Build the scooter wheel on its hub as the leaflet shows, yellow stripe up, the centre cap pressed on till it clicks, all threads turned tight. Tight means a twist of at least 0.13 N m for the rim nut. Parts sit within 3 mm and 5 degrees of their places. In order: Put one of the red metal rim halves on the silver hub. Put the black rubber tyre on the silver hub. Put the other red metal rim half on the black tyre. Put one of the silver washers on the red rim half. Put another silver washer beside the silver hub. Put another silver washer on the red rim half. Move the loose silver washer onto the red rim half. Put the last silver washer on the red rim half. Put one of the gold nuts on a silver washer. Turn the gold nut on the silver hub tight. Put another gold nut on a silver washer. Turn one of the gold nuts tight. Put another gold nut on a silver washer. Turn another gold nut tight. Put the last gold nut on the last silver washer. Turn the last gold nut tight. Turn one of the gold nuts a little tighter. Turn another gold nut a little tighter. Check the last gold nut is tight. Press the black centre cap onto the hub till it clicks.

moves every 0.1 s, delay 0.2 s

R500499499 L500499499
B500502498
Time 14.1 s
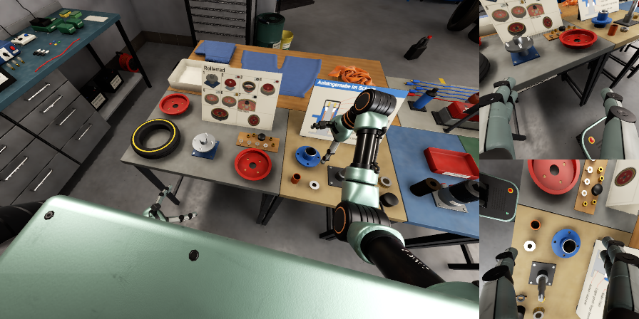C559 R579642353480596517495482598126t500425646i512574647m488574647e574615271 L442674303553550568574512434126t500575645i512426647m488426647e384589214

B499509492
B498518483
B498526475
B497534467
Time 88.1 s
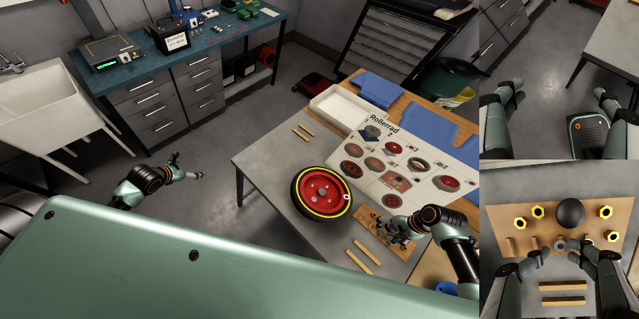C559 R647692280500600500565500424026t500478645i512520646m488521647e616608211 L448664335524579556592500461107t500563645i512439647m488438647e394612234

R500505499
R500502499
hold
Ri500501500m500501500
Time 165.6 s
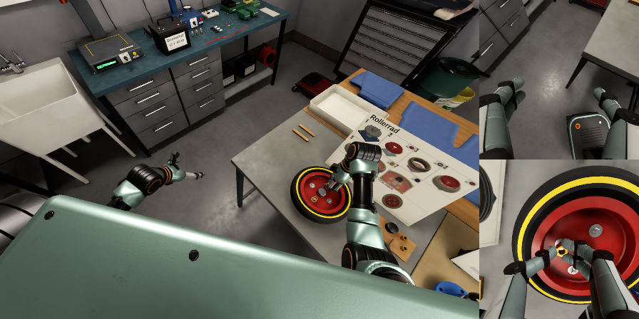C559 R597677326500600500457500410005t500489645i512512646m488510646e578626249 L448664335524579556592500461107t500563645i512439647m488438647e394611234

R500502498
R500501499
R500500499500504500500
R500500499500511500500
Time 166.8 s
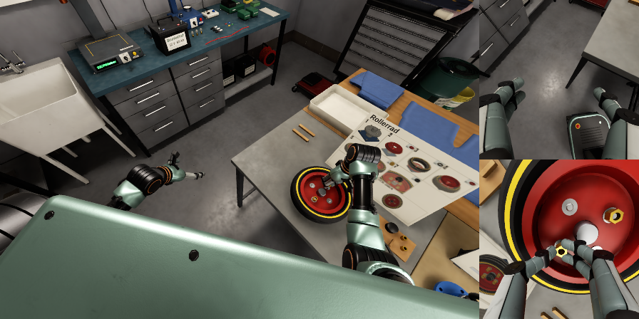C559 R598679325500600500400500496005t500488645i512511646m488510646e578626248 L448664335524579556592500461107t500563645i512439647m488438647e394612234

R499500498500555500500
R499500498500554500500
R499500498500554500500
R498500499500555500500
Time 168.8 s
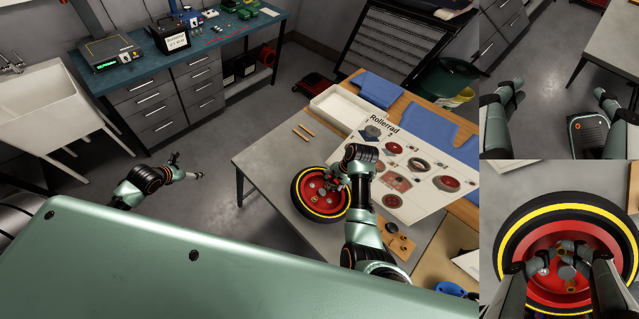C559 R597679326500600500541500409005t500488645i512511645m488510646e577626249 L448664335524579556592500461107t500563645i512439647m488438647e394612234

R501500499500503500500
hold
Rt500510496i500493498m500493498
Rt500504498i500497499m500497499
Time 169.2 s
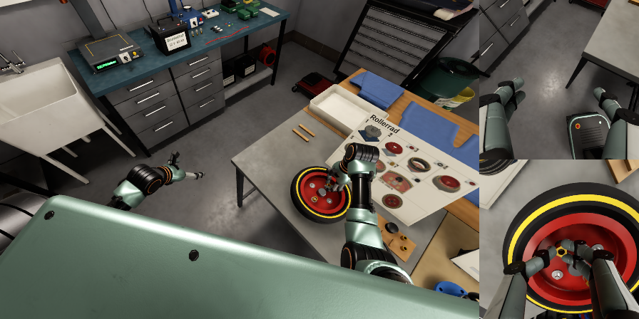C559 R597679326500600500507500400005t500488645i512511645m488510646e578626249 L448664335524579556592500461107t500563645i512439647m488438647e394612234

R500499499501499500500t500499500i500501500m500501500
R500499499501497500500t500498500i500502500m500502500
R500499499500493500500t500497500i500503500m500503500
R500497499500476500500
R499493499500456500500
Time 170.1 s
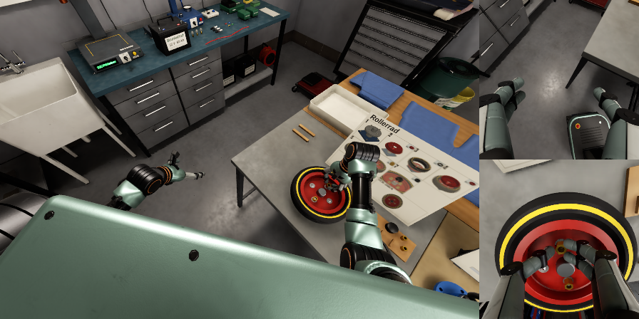C559 R597677325500600500562500422013t500485645i512515646m488514646e577626249 L448664335524579556592500461107t500563645i512439647m488438647e394612234

R499499497500443501500i500501500
R500499497500443501500t500498500i500501500m500501500
R501499497500443500500i500501500m500501500
R501499497500442500500
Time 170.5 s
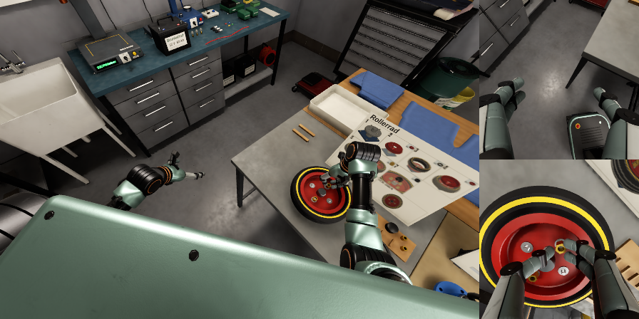C559 R596676325500600500600500497014t500484645i512515646m488515646e577626248 L448664335524579556592500461107t500563645i512439647m488438647e394611234

R501500498500443500500
R502500498500443500500
R502499498500442500500
R501499498500442500500
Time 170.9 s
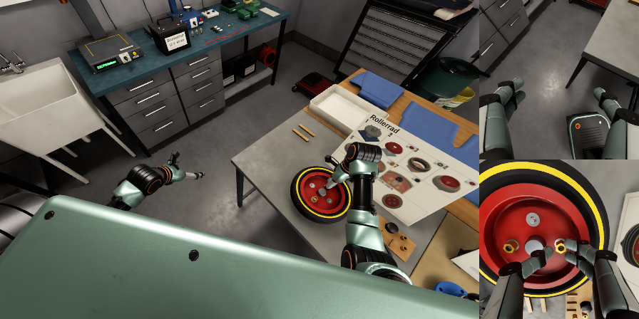C559 R597676324500600500559500581016t500483645i512515646m488516646e578627248 L448664335524579556592500461107t500563645i512439647m488438647e394611234

R501499499500442500500
R502499500500442500500
R502499500500442500500
R501499500500442500500
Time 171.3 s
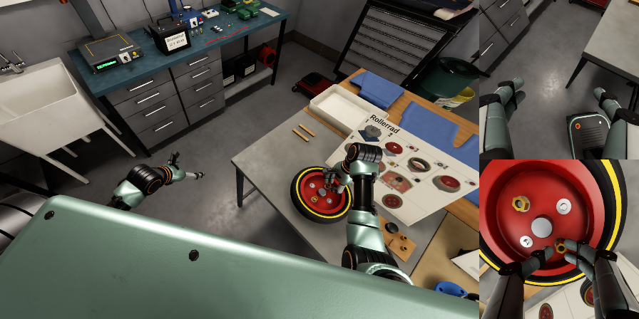C559 R597676324500600500486500599016t500483645i512515646m488516646e578627247 L448664335524579556592500461107t500563645i512439647m488438647e394611234

R501499500500443500500
R501500500500443500500
R500501500500444500500
R500502500500446500500
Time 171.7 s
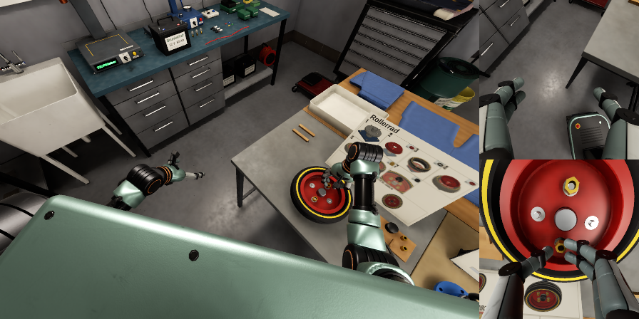C559 R598676324500600500415500553016t500483645i512515646m488516646e578626248 L448664335524579556592500461107t500563645i512439647m488438647e394611234

R500504501500446500500
R500506501500445500500
R499505500500459500500
R500501499500482500500
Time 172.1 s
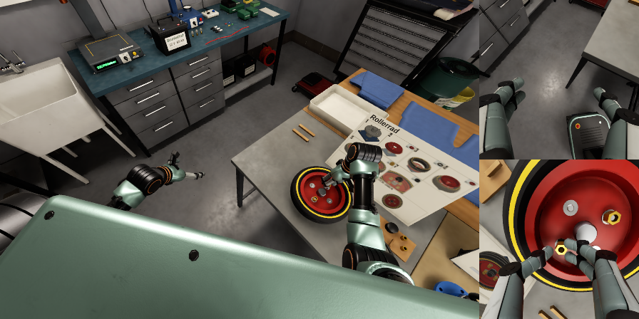C559 R598678325500600500404500472016t500483645i512516646m488516646e578626248 L448664335524579556592500461107t500563645i512439647m488438647e394611234

hold
hold
hold
Rt500504500i500495500m500495500
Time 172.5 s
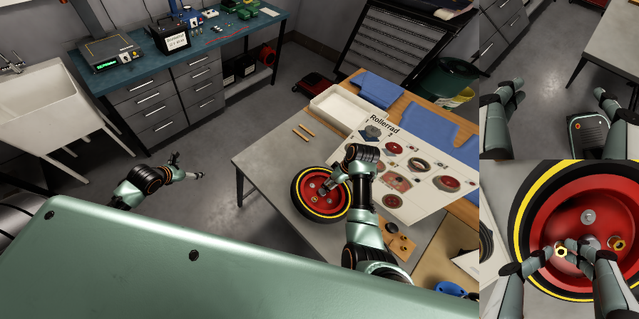C559 R598679325500600500421500439016t500483645i512516646m488516646e578626249 L448664335524579556592500461107t500563645i512439647m488438647e394612234

R500500499500501500500
R500500499500503500500i500495500
R500499499501509500500t500504501i500495500m500501500
R501499499501528500500t500499501i500494500m500501500
R501499498500547500500t500499500
R501500498500555500500i500492499
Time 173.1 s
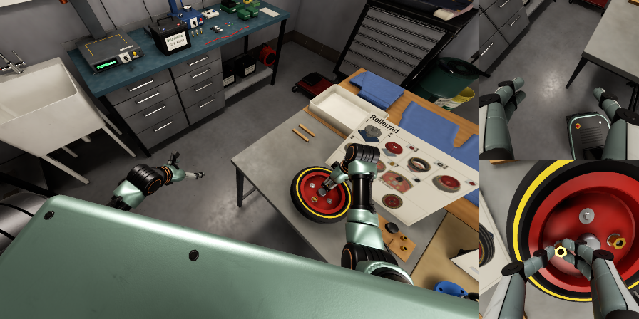C559 R598679325500600500417500444010t500486646i512512647m488513647e578626248 L448664335524579556592500461107t500563645i512439647m488438647e394612234

R500500499500556500500t500505498i500497498m500497499
R500499499500557500500t500510497i500495498m500493498
R500499500501559500500t500513495i500493496m500490496
R500499500501558500500t500513495i500492496m500490496
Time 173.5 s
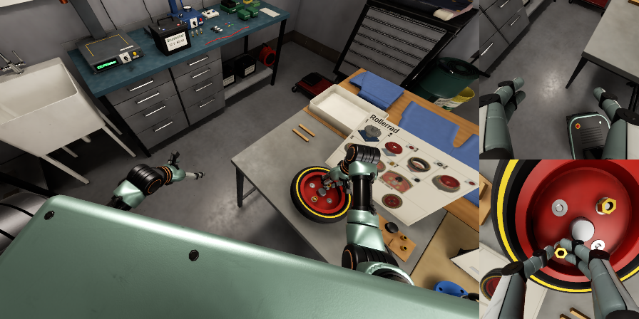C559 R598679325500600499402500518010t500485646i512509648m488515647e578626248 L448664335524579556592500461107t500563645i512439647m488438647e394612234

R500499500500556500500
R500499500500557500500i500493497
R500499500500559500500
R501499500500557500500
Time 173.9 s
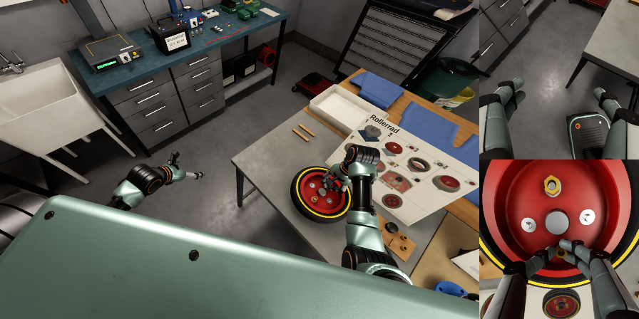C559 R597679324500600500450500587007t500487645i512508646m488514647e578627248 L448664335524579556592500461107t500563645i512439647m488438647e394612234

R501499500500557499500
R501499500500557499500
R501499499501558500500
R501499499501557500500
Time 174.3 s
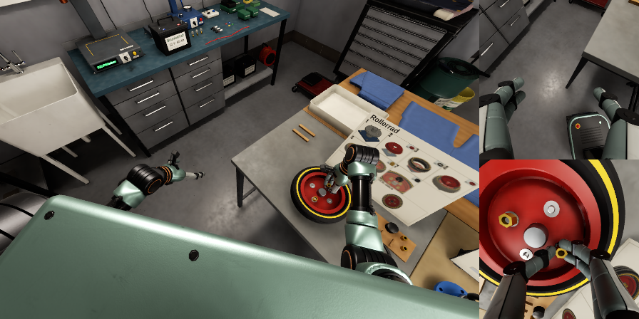C559 R597679324500600499536501593007t500487645i512508646m488514647e578627248 L448664335524579556592500461107t500563645i512439647m488438647e394612234

R501499499500558500500
R501499499499557500500
R501499499499557500500
R501499499500557500500i500495498m500489496
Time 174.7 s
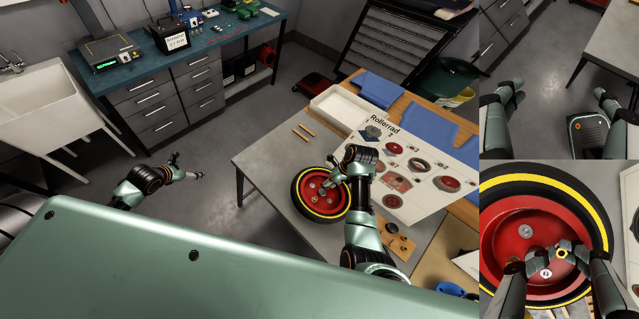C559 R596679325500600500595500532007t500487645i512508646m488514647e577627247 L448664335524579556592500461107t500563645i512439647m488438647e394611233

R501499498500557500500
R501499498500558500500
R501499498500557500500
R500499498500558500500
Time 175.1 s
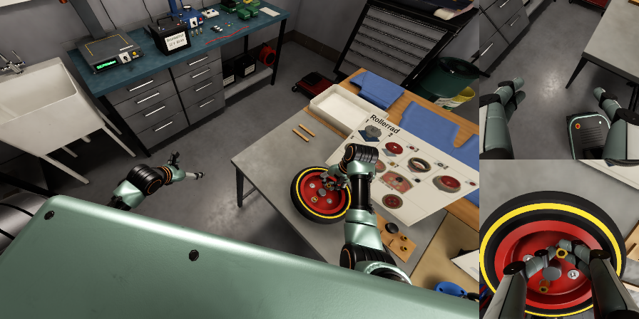C559 R597679325500600500586500448007t500487645i512508646m488514647e577626248 L448664335524579556592500461107t500563645i512439647m488438647e394611233

R500499498500554500500
R499499498500534500500
hold
hold
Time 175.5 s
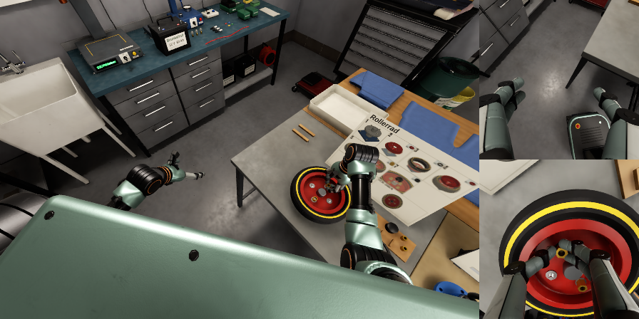C559 R597679326500600500518500402007t500487645i512508646m488514647e577626248 L448664335524579556592500461107t500563645i512439647m488438647e393611233

hold
Rt500506498i500498499m500494498
R498499498500498501500t500499500i500499500m500499500
R498499498500496501500t500498500i500502500m500502500
R498499499500491500500t500497500i500503500m500503500
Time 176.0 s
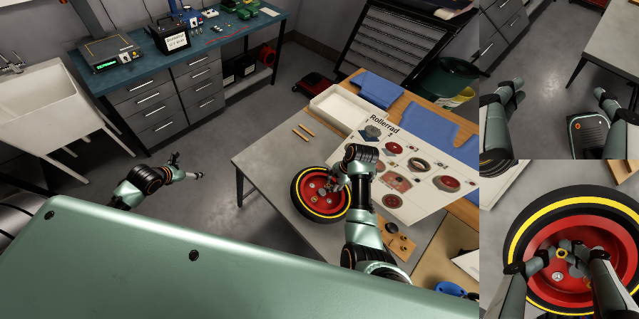C559 R597679326500600500508500400007t500487646i512508646m488514647e577626248 L448664335524579556592500461107t500563645i512439647m488438647e393611233

R497496499500473500500t500497500i500504500m500504500
R497493498500453500500
R497492498500444500500t500499500m500501500
R498494498499443500500m500499500
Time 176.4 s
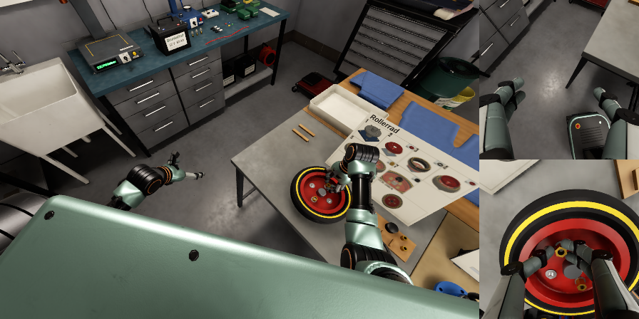C559 R597678326500600500537500407014t500483646i512512647m488518647e577626248 L448664335524579556592500461107t500563645i512439647m488438647e394611233

R499497498500443500500i500500499
R500499498500444500500i500503500m500498500
R501499497500443500500
R500499497500444500500
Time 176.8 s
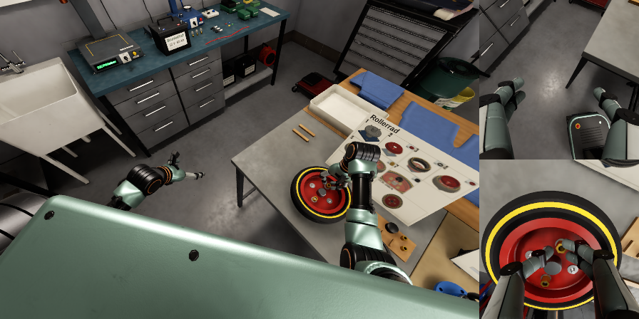C559 R596677325500600500595500468015t500483646i512513646m488517647e577626248 L448664335524579556592500461107t500563645i512439647m488438647e394611234

R500499497500443500500
R501499498500443500500i500501500
R502499498500442500500
R501500498500444500500
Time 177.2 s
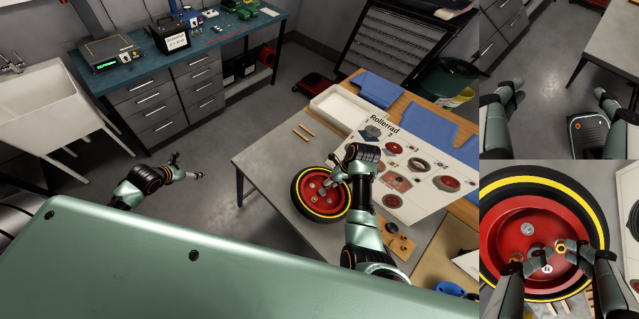C559 R596677324500600500586500552016t500483646i512515646m488516647e577627248 L448664335524579556592500461107t500563645i512439647m488438647e394612234

R501500498500444500500
R502499498500443500500
R502499499500443500500
R502499500500443500500
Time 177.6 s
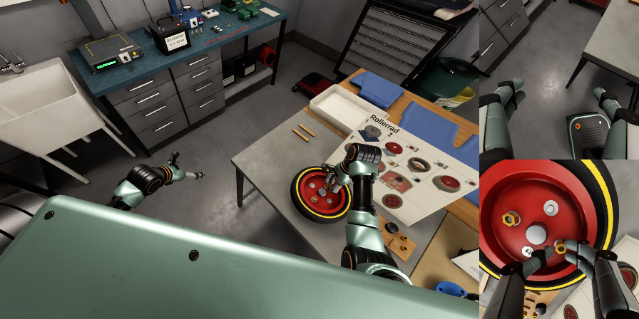C559 R597677324500600500516500599016t500483646i512516646m488516647e578627247 L448664335524579556592500461107t500563645i512439647m488438647e394612234

R501499500500443500500
R501499500500444500500
R501499500500443500500
R501499500500444500500
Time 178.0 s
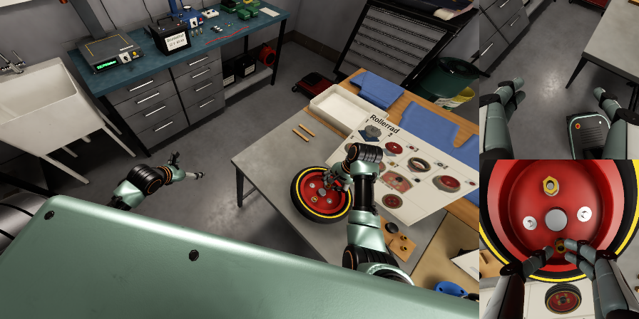C559 R598677324500600500435500576016t500483646i512516646m488516647e578626247 L448664335524579556592500461107t500563645i512439647m488438647e394612234

R500499500500443500500
R500499500500443500500
R500501501500442500500
R499503501500444500500
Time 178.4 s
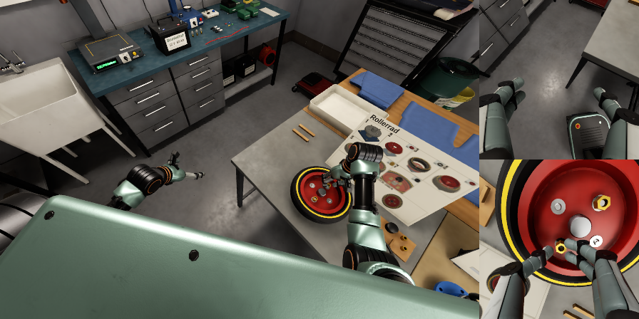C559 R598677325500600500400500500016t500483646i512516646m488516647e579626248 L448664335524579556592500461107t500563645i512439647m488438647e394612234

R499505500500442500500
R499506500500446500500
R500504499500467500500
R500501499501489500500
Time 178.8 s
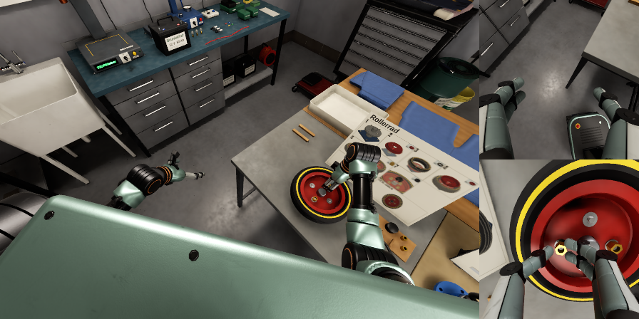C559 R598679325500600500435500424016t500483646i512516646m488516647e578626249 L448664335524579556592500461107t500563645i512439647m488438647e394611234

hold
R501500499500500500500m500501500
hold
hold
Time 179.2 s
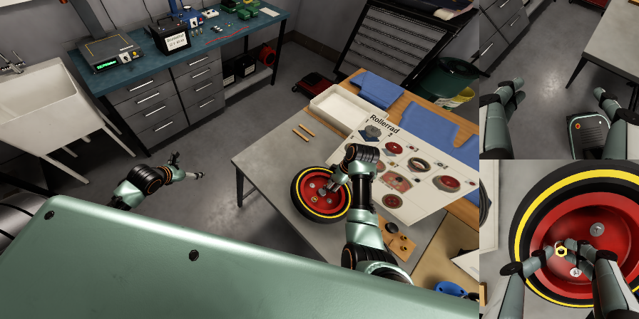C559 R597679326500600500451500413016t500483646i512516646m488515647e578626249 L448664335524579556592500461107t500563645i512439647m488438647e394612234

Rt500505500i500496500m500496500
R500499498500501500500i500495500m500495500
R500499498500503500500t500506500m500499500
R500499499500509500500t500501500i500499500m500499500
R501500499500528500500t500505497i500497498m500496498
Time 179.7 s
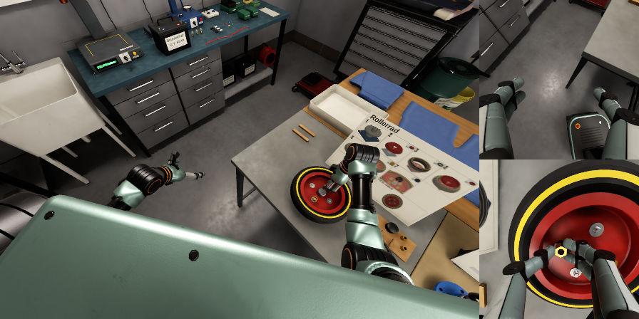C559 R598679325500600500450500414010t500486646i512514647m488514647e578626249 L448664335524579556592500461107t500563645i512439647m488438647e394612234

R501500498500546500500t500508496i500495498m500492497
R501499498500555500500
R501499498500556500500t500508497i500495498
R500499497500556500500t500509496i500494497m500493497
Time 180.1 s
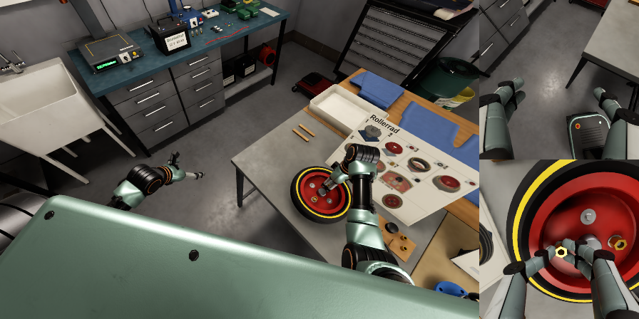C559 R598680325500600500414500449008t500488645i512513646m488513646e578626248 L448664335524579556592500461107t500563645i512439647m488438647e394612234

R500499497500557500500t500510496i500493497m500492497
R500499498500557500500
R499498498500558500500
R499498498500556500500
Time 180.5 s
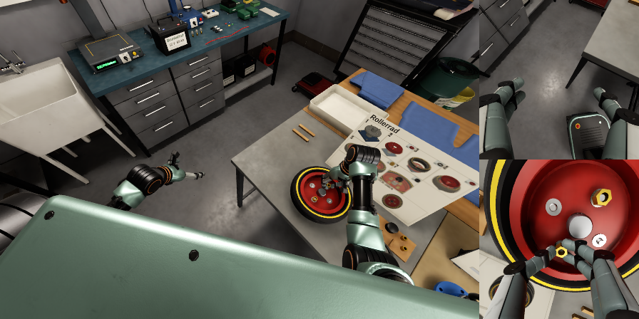C559 R598680324500600500405500533007t500488645i512512646m488512646e578626248 L448664335524579556592500461107t500563645i512439647m488438647e394611233

R499499498500556500500
R499499499500557500500
R498499499500557500500
R499498499500557500500
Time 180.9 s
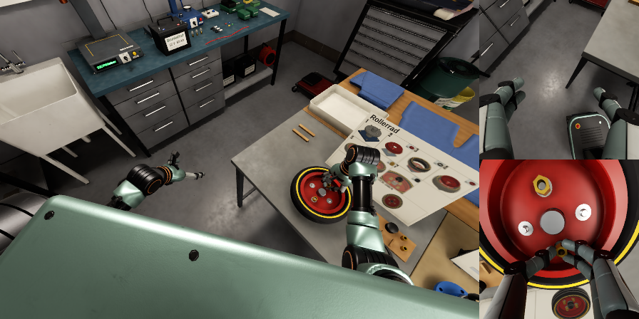C559 R597680324500600500463500593007t500488645i512512646m488512646e578627247 L448664335524579556592500461107t500563645i512439647m488438647e394611234

R499499500500557500500
R499499500500557500500t500508496i500495498m500494498
R499499500500556500500t500509496i500494498
R499499500500556500500t500507497i500496499m500496499
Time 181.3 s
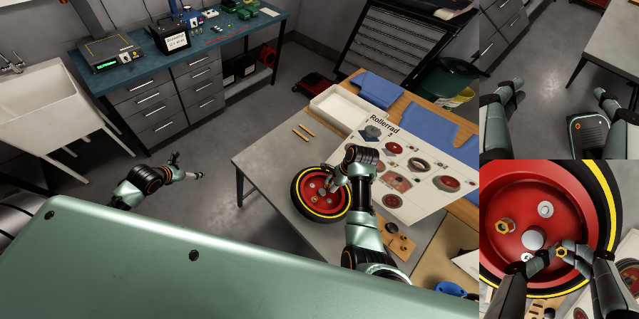C559 R597680324500600500548500588007t500488645i512512646m488512646e577627247 L448664335524579556592500461107t500563645i512439647m488438647e394612234

R500499501500557500500
R500499501500557500500m500495498
R500499500500557500500
R501499500500557500500
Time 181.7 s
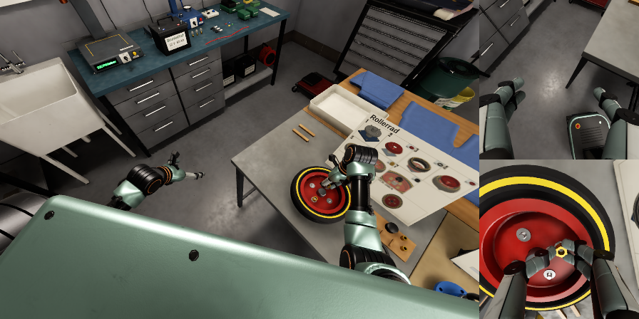C559 R596680325500600500598500521007t500488645i512512646m488512647e577627248 L448664335524579556592500461107t500563645i512439647m488438647e394612234

R501499500500557501500i500495498
R501499500500557500500t500509496m500494498
R501499500500558500500i500494497m500493497
R502499500500557500500t500510495i500493497
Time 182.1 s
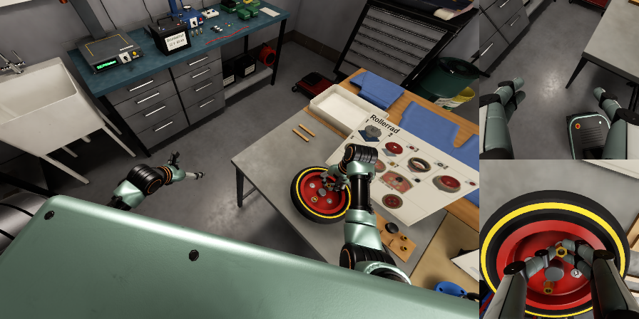C559 R596680325500600500579500439007t500488645i512512646m488512646e577627248 L448664335524579556592500461107t500563645i512439647m488438647e394612233

R502499499500553500500m500492497
R501499499500533500500t500510496i500493498
R500499499500511500500
Rt500509497i500494498m500494498
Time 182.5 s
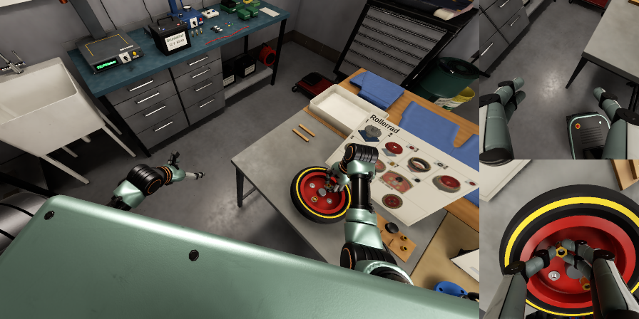C559 R597680326500600500512500401007t500488645i512512646m488512646e577626249 L448664335524579556592500461107t500563645i512439647m488438647e394611233

Rt500507497i500495498m500495498
Rt500505498i500496499m500496499
Rt500502499i500499499m500499499
R500499499501499500500t500499500i500501500m500501500
R500499499501497500500t500498500i500502500m500502500
R500498498500491500500t500497500i500503500m500503500
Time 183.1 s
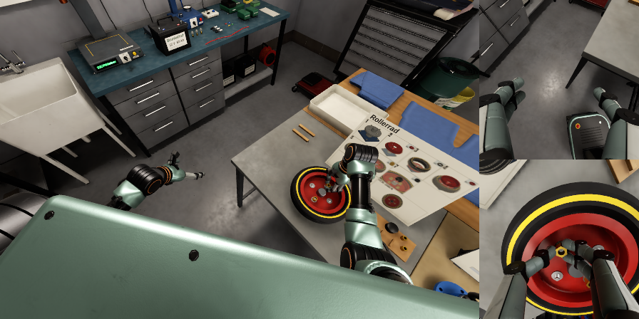C559 R597680326500600500508500400008t500488645i512513646m488513646e577626249 L448664335524579556592500461107t500563645i512439647m488438647e394611234

R500495498500472500500
R499493499500453500500
R499493498500445500500i500499500
R499494498500444500500i500499500
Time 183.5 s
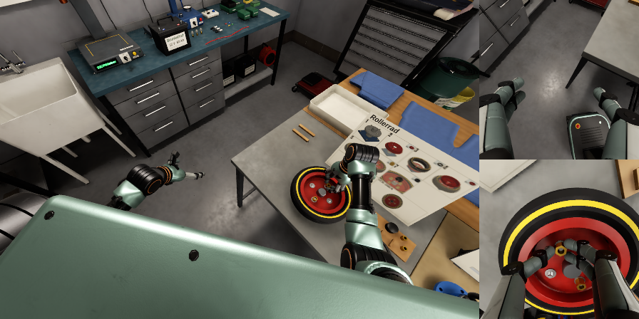C559 R597679325500600500538500407014t500485645i512516646m488516647e577626248 L448664335524579556592500461107t500563645i512439647m488438647e394611234

R499497498500445500500t500499500
R499499498500444500500i500501500
R500499497500444500500
R500499497500445500500t500499500
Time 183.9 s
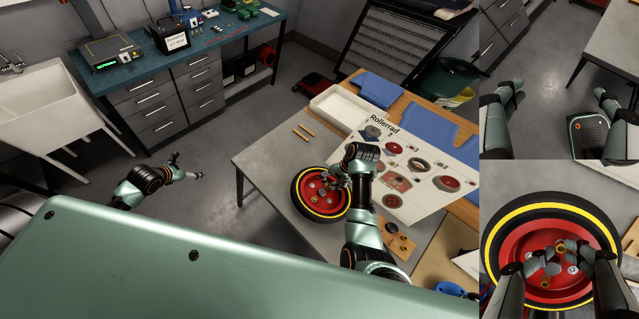C559 R596677325500600500594500467015t500484645i512515646m488516646e577626248 L448664335524579556592500461107t500563645i512439647m488438647e394612234

R501499497500446500500
R501499498500446500500
R501499498500446500500
R501499498500444500500
